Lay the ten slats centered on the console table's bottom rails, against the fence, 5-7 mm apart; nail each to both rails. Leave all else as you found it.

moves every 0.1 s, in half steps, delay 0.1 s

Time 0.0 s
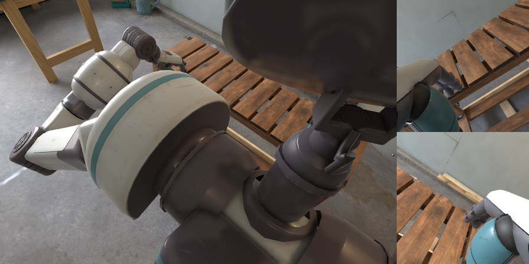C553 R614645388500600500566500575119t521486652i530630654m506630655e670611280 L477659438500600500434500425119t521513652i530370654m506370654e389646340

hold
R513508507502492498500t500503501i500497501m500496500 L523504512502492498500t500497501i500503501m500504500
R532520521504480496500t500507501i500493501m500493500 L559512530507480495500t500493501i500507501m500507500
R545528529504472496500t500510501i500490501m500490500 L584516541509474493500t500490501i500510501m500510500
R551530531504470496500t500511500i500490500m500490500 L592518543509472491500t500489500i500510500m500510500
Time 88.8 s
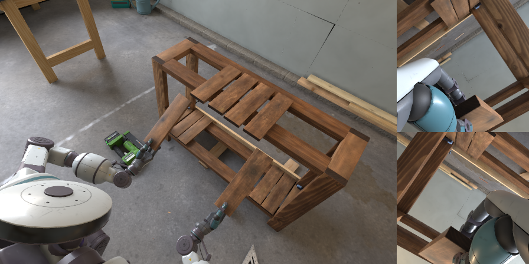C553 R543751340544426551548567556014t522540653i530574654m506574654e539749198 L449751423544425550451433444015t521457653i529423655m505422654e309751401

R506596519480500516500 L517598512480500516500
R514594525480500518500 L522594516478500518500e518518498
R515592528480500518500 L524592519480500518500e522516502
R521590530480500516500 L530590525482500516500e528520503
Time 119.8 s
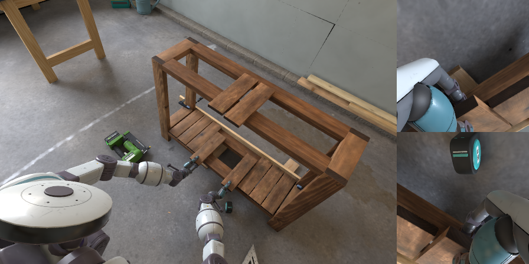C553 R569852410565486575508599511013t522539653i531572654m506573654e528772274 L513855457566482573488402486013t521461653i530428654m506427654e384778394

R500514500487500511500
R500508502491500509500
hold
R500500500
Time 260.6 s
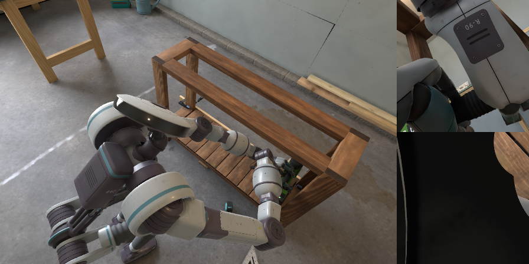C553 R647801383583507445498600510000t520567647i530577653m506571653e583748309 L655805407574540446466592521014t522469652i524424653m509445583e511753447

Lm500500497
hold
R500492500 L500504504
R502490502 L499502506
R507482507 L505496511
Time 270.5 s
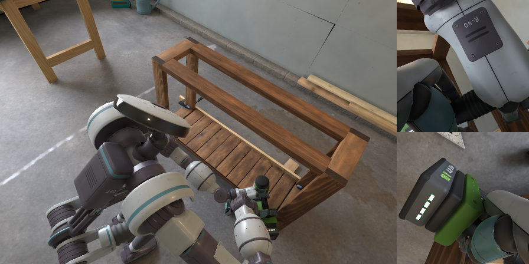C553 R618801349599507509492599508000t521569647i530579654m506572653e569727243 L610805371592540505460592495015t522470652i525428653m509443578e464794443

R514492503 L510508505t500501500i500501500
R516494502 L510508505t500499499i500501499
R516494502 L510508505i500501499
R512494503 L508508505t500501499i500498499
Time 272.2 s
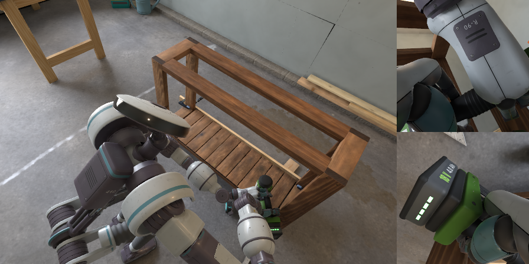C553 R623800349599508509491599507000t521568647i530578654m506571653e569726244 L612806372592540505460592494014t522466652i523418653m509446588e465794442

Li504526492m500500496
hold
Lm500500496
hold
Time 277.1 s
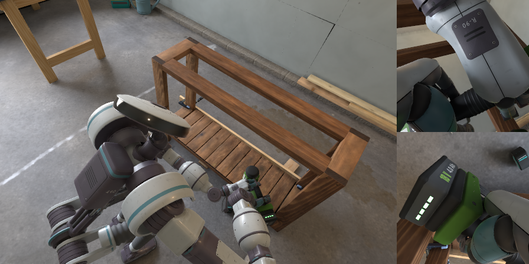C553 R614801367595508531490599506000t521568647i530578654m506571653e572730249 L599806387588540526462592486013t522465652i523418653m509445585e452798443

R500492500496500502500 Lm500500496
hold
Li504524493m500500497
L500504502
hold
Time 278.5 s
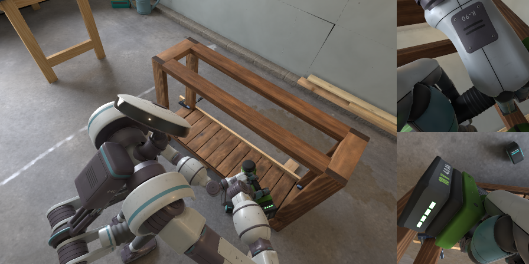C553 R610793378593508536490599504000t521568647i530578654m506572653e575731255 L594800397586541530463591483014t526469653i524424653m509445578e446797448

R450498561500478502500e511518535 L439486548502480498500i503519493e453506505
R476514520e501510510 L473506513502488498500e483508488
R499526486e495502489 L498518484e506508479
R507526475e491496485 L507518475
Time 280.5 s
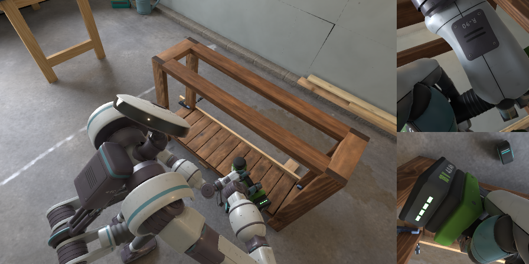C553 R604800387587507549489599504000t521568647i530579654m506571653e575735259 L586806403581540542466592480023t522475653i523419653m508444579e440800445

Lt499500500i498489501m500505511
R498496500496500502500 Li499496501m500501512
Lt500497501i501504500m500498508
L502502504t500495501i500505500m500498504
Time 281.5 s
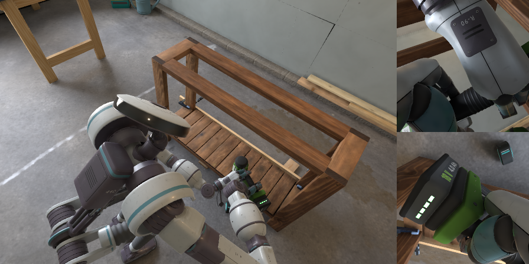C553 R604800387587508549489599503000t521568647i530578654m506571653e575735259 L586807404582540542466592479022t521471653i522410655m509446592e440800445

Lt503476492i505529491m500500496
Li504527492m500500496
Lt502476492i504526492m500500496
L500504502m500500496
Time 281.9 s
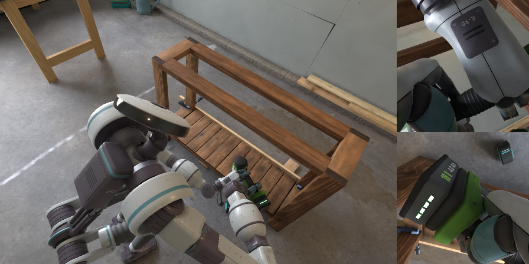C553 R604800387587507549489599504000t521568647i530579654m506571653e575736259 L586806404581540542466592479012t522464652i523418653m509445585e440800445

hold
Lt502475492i504524492m500500497
hold
Lm500500497
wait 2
R498490502 L500500504
R497484508 L497492508
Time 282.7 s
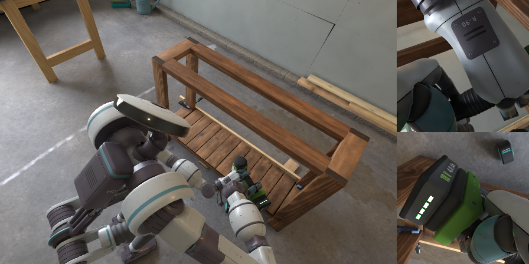C553 R604800387587507549490599504000t521568647i530579654m506571653e575736259 L586806404581540542466591479013t522464652i524419653m508443580e440800445

R495476514 L494482516
R492468519 L492472521
R490460523e516492524 L491460525e491490531
R478462536498496504500e517496532 L476460534500498498500t500473491i503521493e481490532
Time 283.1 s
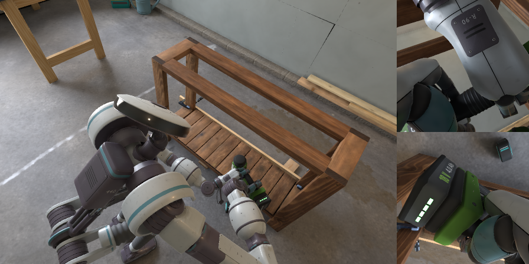C553 R603797390587507549490599503000t521568647i530578654m506571653e576736261 L585804407581541542465591478013t524465652i524421653m508444579e439799447

R456474556498488504500e518508544 L449466547500488498500t499472491i503521493e459494526
R434486574498480504500e516520556 L426478561502480498500e440498520
R427490581498476502500e514526564 L417476564502478498500e434498517
R441498562498480502500e509520549 L435484548502482498500e451498509
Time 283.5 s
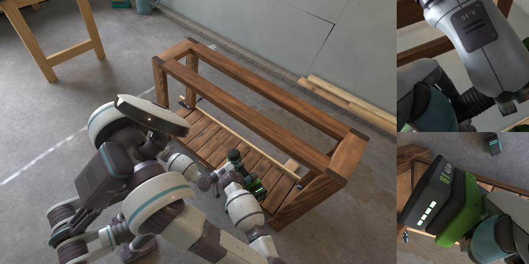C553 R594792401582508556489599502000t521568647i530578654m506571653e579738269 L576800417578541548467591475014t525468653i524424652m508444579e430798453

R476514522e500510516 L471502511502490498500e483504492
R501526488e495502489 L499518486e508510479
R510526477e496496481 L510520479e516510478
R508518481t504512494e496494483 L510512481e514508481
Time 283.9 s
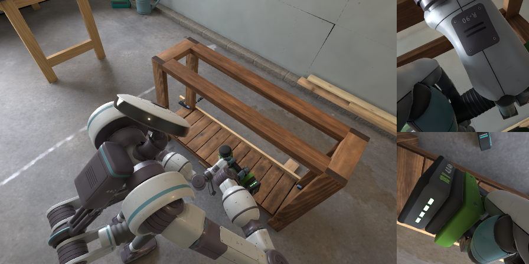C553 R588796409577508563489599501000t521568647i530578654m506571653e579742274 L568803423574540554470591473014t524469653i524425652m508444579e425799452

R506514484e497494488 L506512484e510506485
R503510488e499494492 L503512488e507504489
Re502494498 Le505502494
R500494498
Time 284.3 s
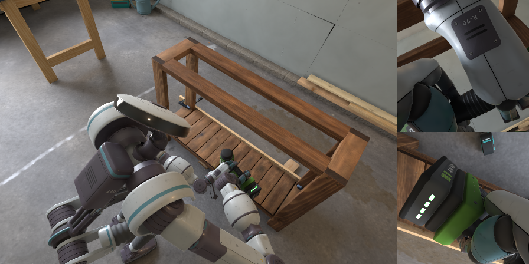C553 R589800405577507563489599502000t521568647i530578654m506571653e578741271 L570806419573540555471592473013t522468652i524424652m508444579e427800449

Lt504472492
hold
L502506502t502484497i502511497
R502494500 Lt500499500i500501500
R504494502 L502506504t500501500i500501500
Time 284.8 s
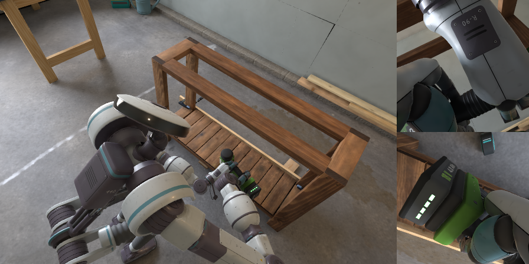C553 R590800405577507563489599502000t521568647i530579654m506571653e578742271 L570806419573540555470592474013t522467652i524424653m508444579e427800448

R504492504 L501508506t500501500i500501500
R505494507 L501510506t500499499i500501499
R505494507 L501510506t500498499i500501499
R503496506 L501510506t500501499i500498499
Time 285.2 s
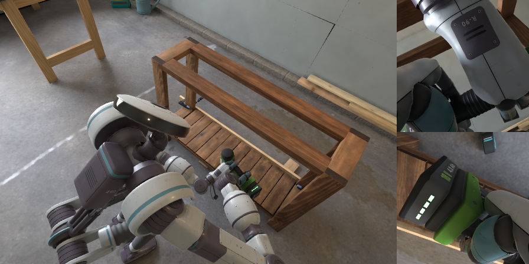C553 R590800406577507563489599502000t521568647i530579654m506571653e578742271 L570806419573539555470592474020t522472653i524421653m508443580e428800448

R502496504 Lt500501500i499493501m500503505
Li498490501m500503510
Li498490501m500502511
Li499493501m500499509
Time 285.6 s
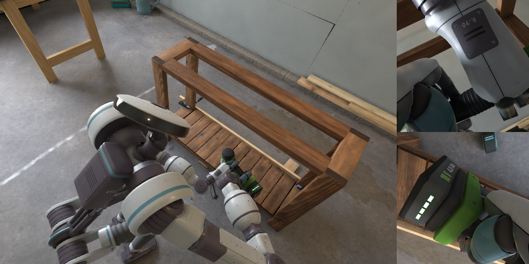C553 R591800407577507563489599502000t521568647i530579654m506571653e578741272 L571806420573540555470592474025t522475653i523415654m508445583e428800448

Lt500497501m500499506
Lt500495500m500500503
Lt500495500m500500501
Lt500495500i500501500
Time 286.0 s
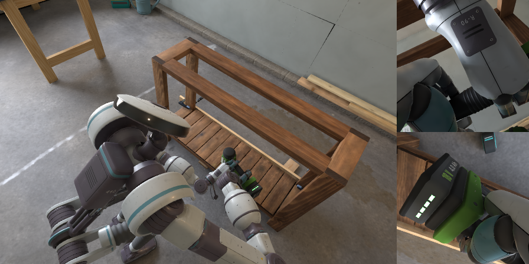C553 R591800407577508563488599501000t522568647i530578654m506571653e579741272 L571807420573540555470592474026t522472653i522406655m508446593e428800448

Lt500501500
Lt500495499i501508499m500500499
Lt501485496i502518497m500500496
Lt502474493i504527494
L500502504t502473492i504526493m500500496
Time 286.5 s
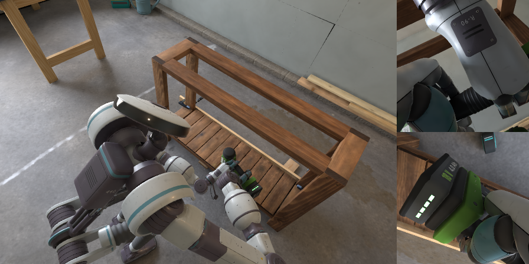C553 R591800407577508563488599501000t522568647i530579654m506571653e579741272 L571807420573539555470592474019t522468653i522411654m508446591e428800448

Lt502476492i504526492m500500496
Lt502476492
L500502502i504525493m500500496
Lt502475492
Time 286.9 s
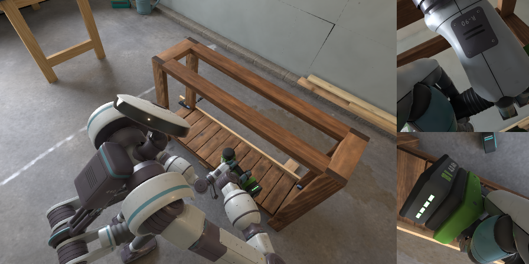C553 R591801407577508563489599502000t522568647i530579654m506571653e578742272 L571807420573540555470592473012t522463652i523416653m508445585e428800448

Lm501500496
hold
R498492500 L500502504i503522494m500500497
R498490502 L498498504
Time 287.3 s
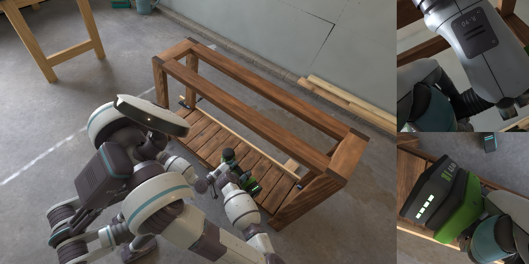C553 R591801407577507563489599502000t522568647i530579654m506571653e578742272 L571807420573540555470592473012t522463652i523417653m509444582e428800448

R495486506 L495492508
R493478511 L493482513m500500497
R490468517 L490470519
R488460521e514492525 L488458523e491486529
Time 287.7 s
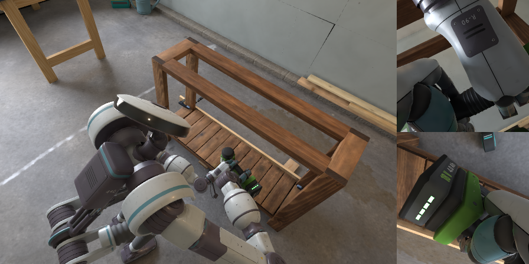C553 R590799408577508563489599502000t521568647i530578654m506571653e579742273 L570806421573540555470591473012t523463652i523418653m508444580e426800450

R474462536498496502500e514498538 L474458536500496498500
R452472559498488502500e514508558 L451466551502488498500i503519494
R436484578498482502500e513518574 L427470563502482500500
R429490585498480502500e512518582 L421474568502480500500
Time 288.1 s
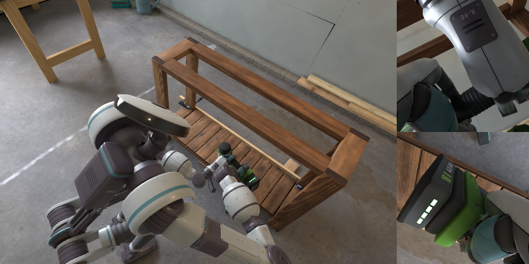C553 R585793416574508567489599501000t521568647i530578654m506571653e581742281 L564800430571540558471591472014t525467653i524421653m508444578e421797455

R443498567498482502500e506516563 L438486552502482498500
R476516524e498512520 L476508518
R505526488e495504487 L505522488
R514526477e498494480 L514520479
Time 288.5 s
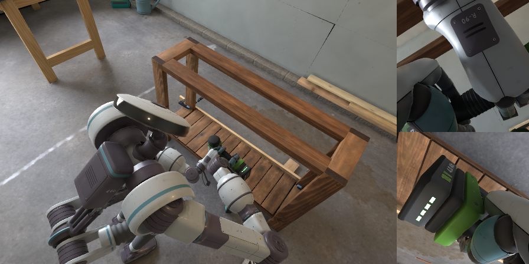C553 R573794430566507575489599500000t521568647i530578654m506571653e582747292 L552800441564540565475591468014t523467653i524422653m508444578e412796458

R512518481e500492482 L512512481
R510512485e499494486 L508510485
R505508488e501496492 L505510488
R503502494e502496498
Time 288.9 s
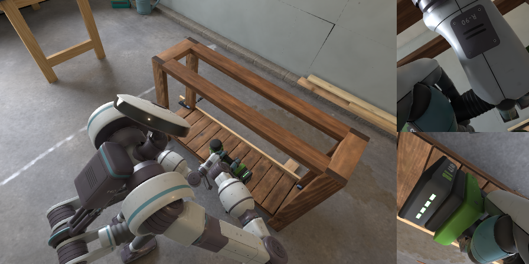C553 R576799427566507574489599500000t521568647i530578654m506571653e581747288 L555805437564539566475592469014t522467653i524422653m508444578e415798454

Re504494502
hold
hold
R500494500 L502506504t502484496i502510497
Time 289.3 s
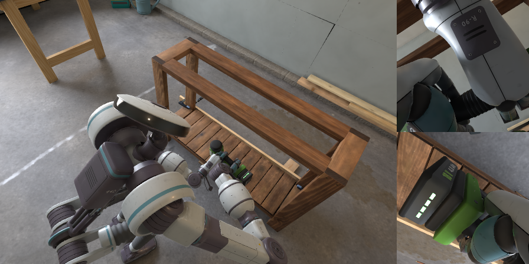C553 R577800426566507575489599501000t521568647i530578654m506571653e580747287 L555806436564539566475592469013t522466653i524422653m508444578e416798453

R502494504e507492509 L501508506t500499500i500501500
R505492507e507492513 L503506508t500501500i499500500
R507490509e509490513 L503504510t500501500i499500500
R507492509e509490515 L503506510t500499499
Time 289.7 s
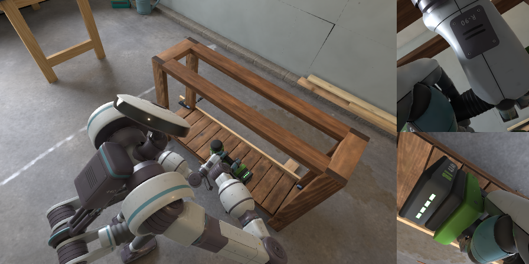C553 R577801427566507575489599501000t521568647i530579654m506571653e580747288 L556806437564539566475592469018t522470653i523420653m508443578e416798454

R505492509e509490513 L503508510i500500499
R504494504e507490509 Lt500500499i500497499
R502494502e505492507 Lt499502500i499492501m500501503
Re504494504 Lt499502500i499490502m500502507
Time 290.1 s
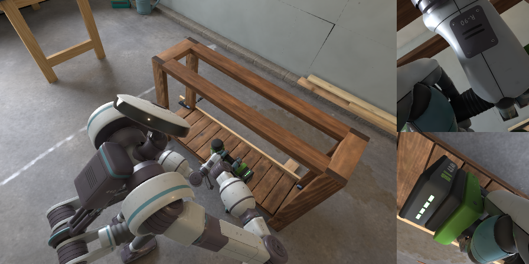C553 R579800428566507574489599500000t521568647i530579654m506571653e581747289 L557806439564539566475592470023t522473653i523417653m508443579e417798454

Lt499501500i499492502m500503513
Lt499497500i499499501m500502514
Lt500494500i500504500m500500508
Lt500495500i500506500m500499503
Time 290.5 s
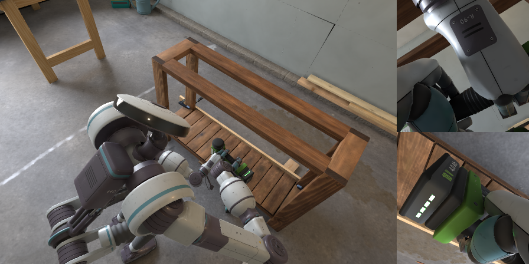C553 R579800428566508574489599500000t522568647i530579654m506571653e581747289 L557807439564539566475592470026t521474653i522408655m508447591e416798454

L500502504t500500501i500501500
Lt501491498i502512498m500499499
Lt502479495i504523495m500500497
Lt503470491i505531491m500500496
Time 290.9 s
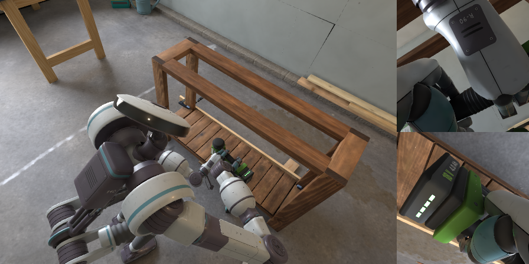C553 R579800428567508574488599500000t522568647i530579654m506571653e581747289 L557807439564539566475592470020t522469653i522412655m508446591e417798454

Rt503513493 Lt502475492m500500496
Lt502475492i504527491m500500496
Lm500500496
Li504526492m500500496
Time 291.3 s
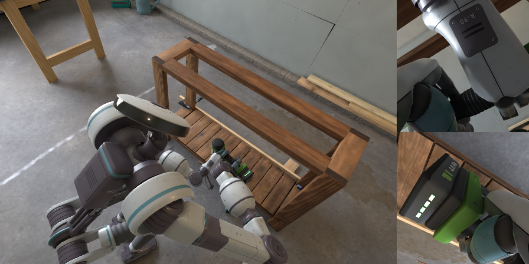C553 R579800428566507574489599501000t522568647i530579654m506571653e581747289 L557807439563540567475592469012t522464652i523418653m508446585e417798454

Rt503512494 L500506502m500500496
hold
Li504524493m501500497
Lm501500497
L498504502
